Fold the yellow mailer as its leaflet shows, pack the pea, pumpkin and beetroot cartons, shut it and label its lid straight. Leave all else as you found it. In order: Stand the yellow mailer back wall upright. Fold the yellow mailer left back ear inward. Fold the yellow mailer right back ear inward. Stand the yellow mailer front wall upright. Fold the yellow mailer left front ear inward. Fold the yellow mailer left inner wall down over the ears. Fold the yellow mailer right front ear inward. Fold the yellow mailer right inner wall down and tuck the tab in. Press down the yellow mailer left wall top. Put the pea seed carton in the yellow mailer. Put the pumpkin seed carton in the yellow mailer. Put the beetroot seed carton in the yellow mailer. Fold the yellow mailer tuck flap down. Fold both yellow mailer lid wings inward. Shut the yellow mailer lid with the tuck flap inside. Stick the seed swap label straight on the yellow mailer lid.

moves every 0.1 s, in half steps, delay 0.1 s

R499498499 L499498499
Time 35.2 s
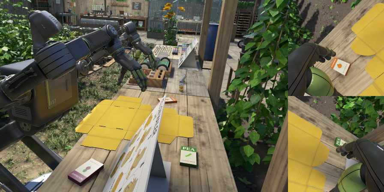C521 R493574467499600500594500466096t515488623i521606624m504606625r487607622l472604602e441536405 L506574550500600501406500534096t515512623i521394624m504394625r487393622l472396602e442562611

R499496499 L499494499
R499488499e501490501 L499488499e500492500
R499478499e501478501 L499478499e501482501
R499468499e501468501 L500468497e503474500
R499462499e501462501 L499460496e503466500
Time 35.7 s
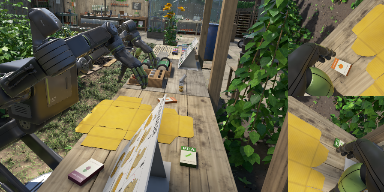C521 R493570467499600499594500466096t515488623i521606624m504606625r487607622l472604602e441534405 L506571550500600500406500534096t515512623i521394624m504394625r487393622l472396602e442560611

R499452499e500456503 L499450499e500456500
R497444497e498452504 L499442499e496446498
R497450497e500456503 L499450499e497452500
R499454499e500456503 L499454499e500458500
R499456499e500458503 L499456499e501462501
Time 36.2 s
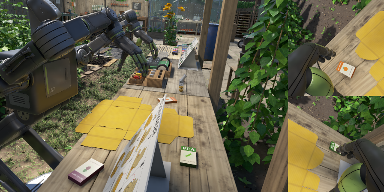C521 R493557467499600499594501466096t515488623i521606624m504606625r487607622l472604602e441522405 L506558550500600501406499534096t515512623i521394624m504394625r487393622l472396602e442546610

R499458499e501460501 L499458499e503464500
R499458499e501460501 L497458497e503464500
R499458499e500458503 L497456497e500460500
R499458499e500458503 L499458499e500462500
R497460497e501460501 L499460499e503466500
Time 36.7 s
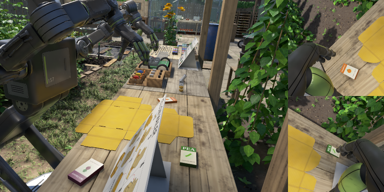C521 R493546467499600499594501466096t515488623i521606624m504606625r487607622l472604602e441511405 L506546550500600501406499534096t515512623i521394624m504394625r487393622l472396602e442535610

R497458497e501460501 L499458499e503466500
R499458499e501460501 L499456499e500462500
R497456500e500458503 L497454497e500460500
R497460500e501460501 L497458497e501464501
R496458498e501460501 L499458499e501464501
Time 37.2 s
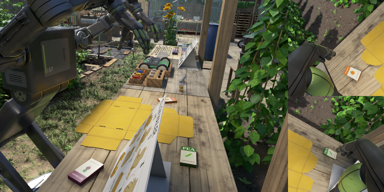C521 R493535467499600500594501466096t515488623i521606624m504606625r487607622l472604602e441499405 L506535550500600500406500534096t515512623i521394624m504394625r487393622l472396602e442524610

R497456497e500458503 L499456499e500462500
R497460497e500460503 L496458498e500464500
R499462499e501462501 L496460498e501468501
R497460500e503460503 L497460497e501466501
R496460498e503460503 L499460499e503466500
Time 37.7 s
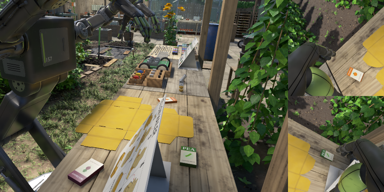C521 R494523467499600500594501466096t515488623i521606624m504606625r487607622l472604602e441486405 L506523550500600500406500534096t515512623i521394624m504394625r487393622l472396602e442511610

R496466498e503462500 L497464500e504474502
R496474498e503470500 L496474498e506484503
R497484500e501484501 L496484498e504492502
hold
R496498498
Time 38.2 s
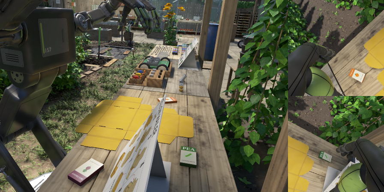C521 R494518467499600500594501466096t515488623i521606624m504606625r487607622l472604602e441480405 L506518550500600500406499534096t515512623i521394624m504394625r487393622l472396602e443507611

hold
L497496497
hold
Lt504498501i500498499
Lt531479502i501490496m500493499r500498499
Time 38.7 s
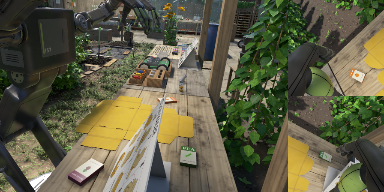C521 R493518467499600499594501466096t515488623i521606624m504606625r487607622l472604602e441480405 L506518550500600500406500534096t515512623i521394624m504394625r487393622l472396602e443506611

Lt555449491i503474485m500482496r499488496l498496498
Lt554422471i505467477m500469489r497480491l494491493
Lt519412454i505473478m500463480r496468480l490485487
Lt489433461i503483483m500476485l491485485
Li501492491m500489491r498486488
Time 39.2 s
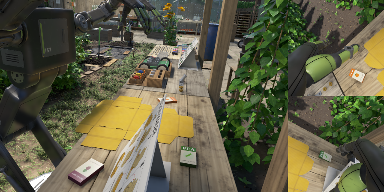C521 R493518467499600499594501466096t515488623i521606624m504606625r487607622l472604602e441480405 L506518550500600500406500534048t578421589i526363604m504355610r484364607l465386595e443506611

Lt489489494i499498498m500496496r499499499l497497496
Lt494503504i494518515m500515511r500506505l498498498
Lt492518511i491552527m500566519r502542520l501517511
Lt483532511i493579523m501599489r505585504l509556511
Lt473542503i496569509m502583460r506590462l515577484
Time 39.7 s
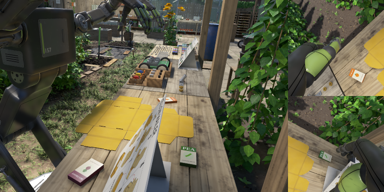C521 R493518467499600499594501466096t515488623i521606624m504606625r487607622l472604602e441480405 L506518550500600500406499534000t552416588i517408627m505417623r485405620l464404603e443506611

Lt471538496i500539499m501539456r505555448l513558459
Lt479526493i500513498m500509478r502516464l510523460
Lt490512497m501501494l503502480
Lt497503498i500503499m500500494r500500495
Lt497502498i500505498 B497501500
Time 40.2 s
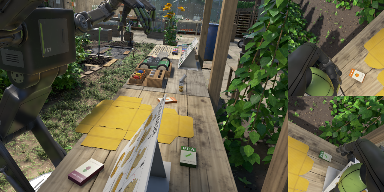C521 R493518467499600499594501466096t515488623i521606624m504606625r487607622l472604602e441480405 L506518550500600500406500534000t523454583i517447626m506456579r490460569l477461561e443506611

B486503500
R494496500 Lt498501498i501504499 B471506500
Li500501500 B458509500
B451511500
B451511499
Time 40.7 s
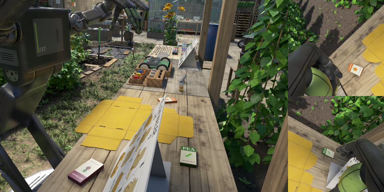C521 R482518474499600500594501466096t515488623i521606624m504606625r487607622l472604602e431480411 L495518557499600501406499534000t521456580i517452624m506456574r490460566l477461560e433508617

B458509499
B471506500
B488502500
hold
hold
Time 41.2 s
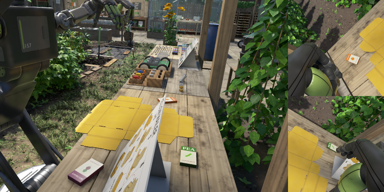C521 R466517484500600499594500466096t515488623i521606624m504606625r487607622l472604602e415481421 L479518567500600500406500534000t521456580i517452624m506456574r490460566l477461560e416505627

hold
hold
hold
hold
hold
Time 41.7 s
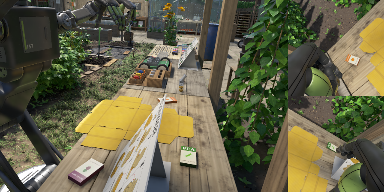C521 R467518483499600499594500466096t515488623i521606624m504606625r487607622l472604602e415480421 L480518566500600500406500534000t521456580i517452624m506456574r490460566l477461560e417507626

hold
hold
hold
L497500500
L500508503503496500500
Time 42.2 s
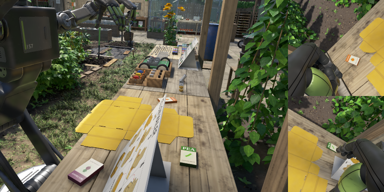C521 R468518482499600500594501466096t515488623i521606624m504606625r487607622l472604602e415480420 L481518566500600501406499534000t521456580i517452624m506456574r490460566l477461560e417506626

L507520504504490502500
L515534508507484502500e497494500
L519550512510480502500e496496501
L521560516513478502500e500498500
L519570523516476502500e501496499
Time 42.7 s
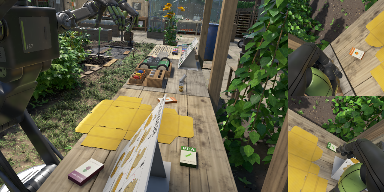C521 R468518483499600499594501466096t515488623i521606624m504606625r487607622l472604602e415480420 L485528569497600507402496521000t521456580i517452624m506456574r490460566l477461560e417505626

L518578527517474500500e499490499
L512584530517474498500e497492500
L503592535519476496500e496492498
L496594539519478496500e494492500
L488592539517482495500e494492500
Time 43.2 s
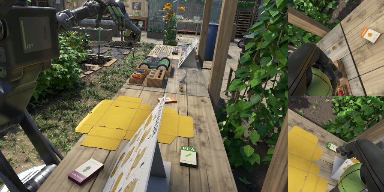C521 R468518483499600499594501466096t515488623i521606624m504606625r487607622l472604602e415480420 L488551578495597522400495497000t521456580i517452624m506456574r490460566l477461560e417503626

L485588534514488492500e494490500
L490578518508498485500e494490500
L497564494498512477500e492492500
L505542465487524474500e491496503
L506528442479534475500e493500501
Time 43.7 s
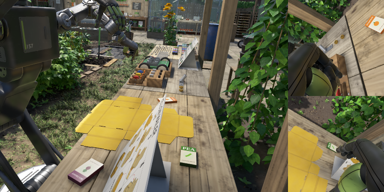C521 R468518483499600499594501466096t515488623i521606624m504606625r487607622l472604602e415480420 L487573583507596526400509496000t521456580i517452624m506456574r490460566l477461560e415501626

L499518429478540480500e494500500
L487514427479542484500e493500501
L475510433479538489500e493498501
L468510440482534495500e494498503
L466510449484530498500e494500500
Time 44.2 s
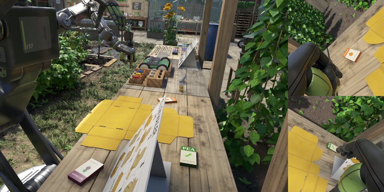C521 R468518483499600499594501466096t515488623i521606624m504606625r487607622l472604602e415480420 L485578564526597501407525527000t521456580i517452624m506456574r490460566l477461560e413501626

L469508458489524500500e496502501
L474504470493518501500
L484500483496512501500
L492500491
hold
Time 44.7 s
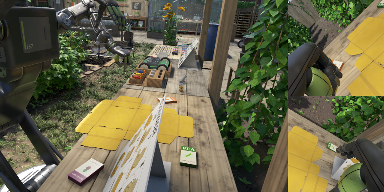C521 R468518483499600499594501466096t515488623i521606624m504606625r487607622l472604602e415480421 L479581555525596489413527541000t521456580i517452624m506456574r490460566l477461560e412501627

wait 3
L497496500
L496494498
hold
L496496498
hold
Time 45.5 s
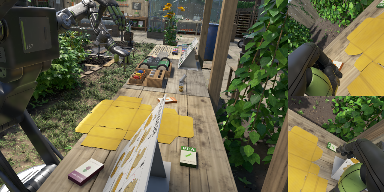C521 R468518483499600499594501466096t515488623i521606624m504606625r487607622l472604602e415480421 L479580555525596489413527541000t521456580i517452624m506456574r490460566l477461560e412501627

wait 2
R496500501
R494504505507500502500
R491510517515498505500
R488516525525498509500e506514492
R483522535534498512500e506518489
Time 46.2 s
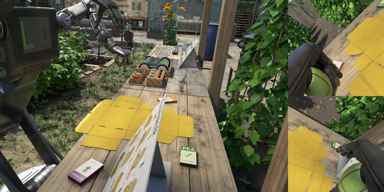C521 R467520487495599510594508467096t515488623i521606624m504606625r487607622l472604602e416483419 L479580555525596488413527541000t521456580i517452624m506456574r490460566l477461560e412501627

R477524546542500518500e509526486
R470522556550502521500e512534483
R464514564559506527500e512542478
R458504567565508534500e511548476
R454492568574510540500e508556473
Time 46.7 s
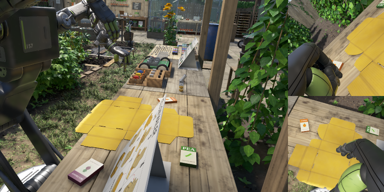C521 R459525503478583551589539474096t515488623i521606624m504606625r487607622l472604602e418490415 L479580555525596489413527541000t521456580i517452624m506456574r490460566l477461560e412501627

R453474564578516548500e505560470
R454456557582520558500e502564468
R463436546584524566500e501570469
R477422528587526575500e498574472
R493412507588528585500e491580467
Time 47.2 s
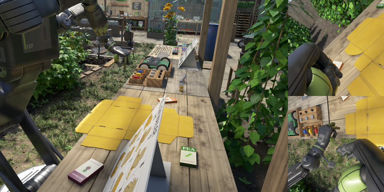C521 R448512520468510594553584509096t515488623i521606624m504606625r487607622l472604602e419506407 L479580555525596489413527541000t521456580i517452624m506456574r490460566l477461560e412501627

R513410482588528590500e488582473
R534414457588528599500e482586473
R554430432586526603500e477582475
R570452412586524609500e470582474
R582482395585522610500e465582478
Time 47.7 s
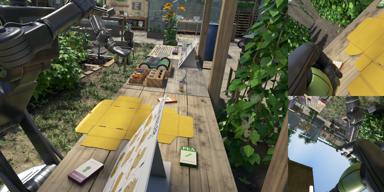C521 R460487510526431568487567573096t515488623i521606624m504606625r487607622l472604602e415527399 L479580555525596489413527541000t521456580i517452624m506456574r490460566l477461560e412501627

R587516385583522609500
R586546378583522609500
R577578381582520607500
R561604387578520603500
R543624397574522598500
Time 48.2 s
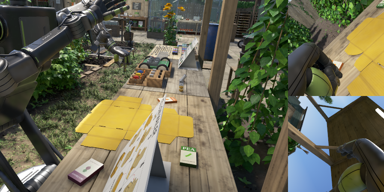C521 R485500477595469509482474595096t515488623i521606624m504606625r487607622l472604602e404546393 L479580555525596488413527541000t521456580i517452624m506456574r490460566l477461560e412501627

R524636409571522593500
R504642422564524585500
R486640433557524581500
R470634445552524575500
R460624458545524568500
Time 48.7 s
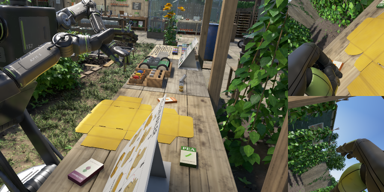C521 R486545453582557495550433556096t515488623i521606624m504606625r487607622l472604602e387562389 L479580555525596489413527541000t521456580i517452624m506456574r490460566l477461560e412501627

R453610467538522561500
R450596473532522555500
R450580482525518547500
R454564486520516539500
R459548489516514532500
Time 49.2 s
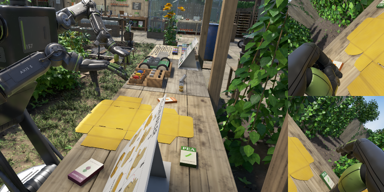C521 R472572447546589504585455526096t515488623i521606624m504606625r487607622l472604602e378566388 L479580555525596489413527541000t521456580i517452624m506456574r490460566l477461560e412501627

R468534492511510523500
R480520494507506513500
R492508497503502506500
R496500498
hold
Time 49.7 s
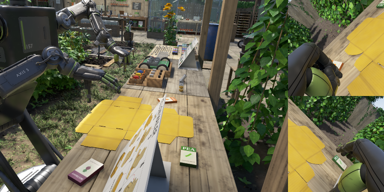C521 R467577446535593507591464519096t515488623i521606624m504606625r487607622l472604602e376567388 L479580555525596489413527541000t521456580i517452624m506456574r490460566l477461560e412501627

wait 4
R496496498
hold
hold
R503502497t500501500i500499500m500499500r500499500l500499500 L503502497
R531528492t500512501i500488501m500488500r500488500l500491505 L531528492
R561556489t500511501i500486501 L561554489
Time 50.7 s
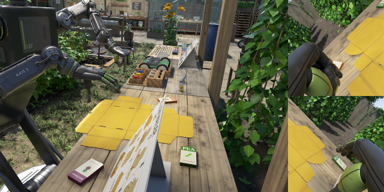C521 R468578446535593507591464519096t515489623i521604625m504606625r487606622l472603603e376568389 L480581555525596489413527541000t521456580i517452624m506456574r490460566l477461560e415505627

R578570487t500514501i500487501m500488500r500489500 L577568485
R580568485t500513500i500488500m500488500r500488500l501490503 L580570485
R575568484t500511500i500496500m500488500r500488500l501489502 L577568485
R571568485t500505500i500497500m500495500r500495500l500495501 L571564485
R560568488r500497500l500497500 L561564486
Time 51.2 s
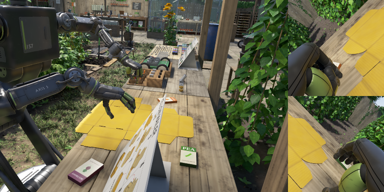C521 R487595443535594507592465519062t515508624i521585626m504586625r488586622l473588610e383572395 L499599551524596488413526541000t521456580i517452624m506456574r490460566l477461560e424531625

R546568490t500508500i500494500m500499500 L547566489
R527566494t500502500i500497500m500497500r500498500 L527566494
R510562496t500510499i500496499m500496499 L511560498
R501536499t500497500i500500499m500499500 L501536499
R497512500i500501500 L499508499499500499500
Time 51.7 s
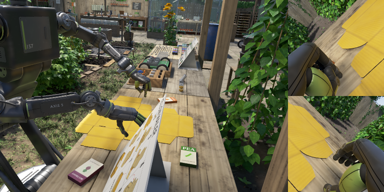C521 R498615440535593507592464519050t515516624i521581625m504582625r488583622l473585610e388576403 L510619549524596489413527542000t521456580i517452624m506456574r490460566l477461560e428551617

R497498500 L497496500
Rt500498500
R499498499 L499498499
R497508500 L497508500
R494518500 L494518503
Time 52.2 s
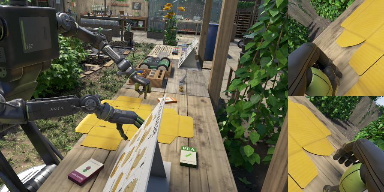C521 R498616440535593507591464519056t515511624i521583625m504583625r488583622l473585610e388577403 L510619549525596488413527542000t521456580i517452624m506456574r490460566l477461560e428552617

R493524501 L493520504
R493522501 L494518503
R494514500 L496510501
R496508498 L497506500
R497506497
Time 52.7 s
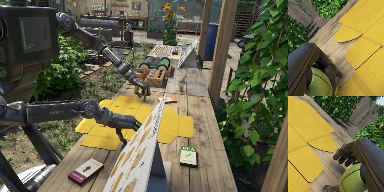C521 R497621441535593507591464519056t515512624i521583625m504583625r488583622l473585610e387578405 L509624550525596488413527542000t521456580i517452624m506456574r490460566l477461560e427554616

L499502499
hold
hold
R497504500t500498500 L496502498
R490502501 L489502500
R482500501t500498500 L479502504
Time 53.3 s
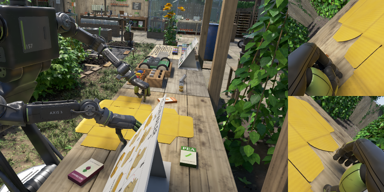C521 R496621441535593507591464519055t515512624i521583625m504583625r488583622l473585610e387578405 L509624550525596488413528541000t521456580i517452624m506456574r490460566l477461560e427555616

R467500503 L463502505500498500500i500501500
R456500506t500497500 L450502508
R450502508 L446502510
R452502507500498500500t500496500 L446502510i501504499
R456502506 L450502508501498501500i501504499
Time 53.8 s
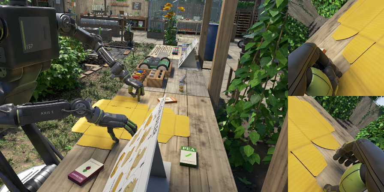C521 R487621443535593507591464519054t515513624i521583625m504583625r488583622l473585610e380581403 L499625552525596488413528541000t521456580i517450625m506456574r490460566l477461560e421553619

R463502505t501495501 L460502507i501504499
R476502504 L476502504i500504499
L489502502i500504498
Rt501494500 L496502501
hold
